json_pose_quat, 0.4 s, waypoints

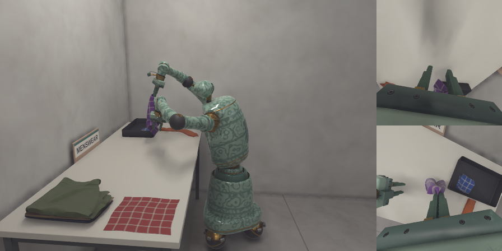R 574 40 1139, 34 3 -94, 59 -78 19, 2. L 516 204 932, 21 -30 -93, 97 13 18, 34. Base. Camera 18 2002 1436, 15 -96 -25, -99 -15 0
{"right": {"position": [0.574, 0.040, 1.139], "rotation": [0.042, 0.928, 0.328, 0.169], "gripper": 0.002}, "left": {"position": [0.516, 0.204, 0.932], "rotation": [0.183, 0.658, 0.729, -0.041], "gripper": 0.034}, "base": [0.000, 0.000, 0.000]}

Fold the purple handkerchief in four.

{"right": {"position": [0.573, 0.040, 1.140], "rotation": [0.031, 0.952, 0.252, 0.172], "gripper": 0.001}, "left": {"position": [0.521, 0.188, 0.939], "rotation": [0.262, 0.593, 0.758, -0.068]}}
